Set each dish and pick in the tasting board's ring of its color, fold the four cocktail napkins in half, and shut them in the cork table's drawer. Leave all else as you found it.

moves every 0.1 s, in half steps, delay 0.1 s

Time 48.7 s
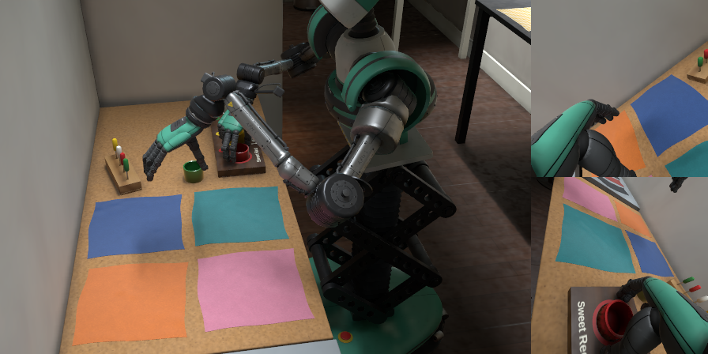C534 R478729626501600500450500413078t514500624i524593625m506593625r490540565l479539559e525702720 L447685535499600500599501514096t515512623i521394624m504394625r488393622l472396602e532685501

R500474500
R500454500
R493442495
R476448486502506500500
R457462475502512500500
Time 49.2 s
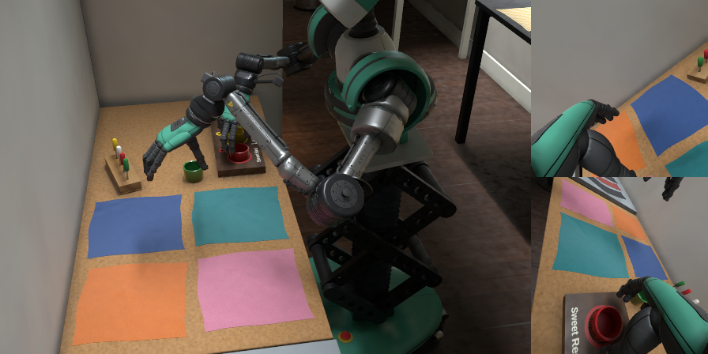C534 R477720625500600500450500413078t514500624i524593625m506593625r490540566l479539559e521701719 L447685535499600500599501514096t515512623i521394624m504394625r488393622l472396602e532685501

R445480467500516500500
R437492464500518500500
R435500463500518500500
R435500463500518502500
R435500463500518502500
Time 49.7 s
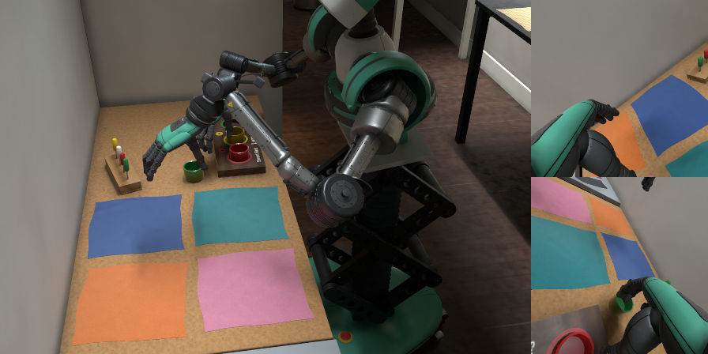C534 R462716617501600501438501421078t514500624i524593625m506593625r490540566l479539559e510704706 L447685535499600500599501514096t515512623i521394624m504394625r488393622l472396602e532685501

R435504463500518502500
R439512466500518502500
R450526472500516502500
R468544483
R487558492
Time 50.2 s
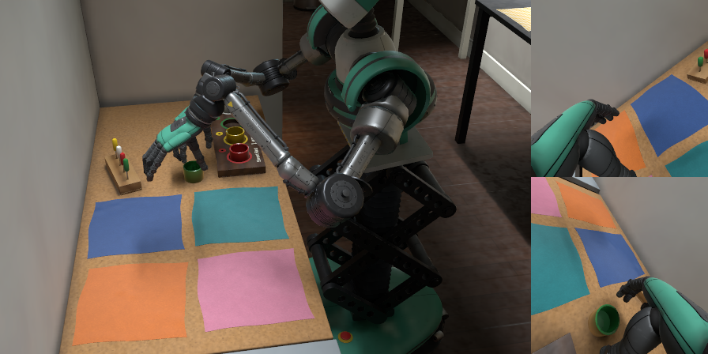C534 R447720608501600500427501431078t515500624i524593625m506593625r490540566l479539559e502704694 L447685535499600500599501514096t515512623i521394624m504394625r488393622l472396602e532684501

R498558500
R502548500
R502532502
R500518500
R500508500
